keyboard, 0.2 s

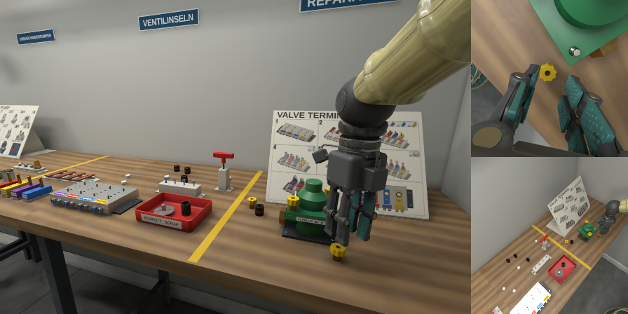R 208 245 388, -1 100 0, 94 1 33, 36. Base. Camera 321, 0 26 96, 100 1 0

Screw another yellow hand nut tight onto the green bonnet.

> a3 f12 s6 q4
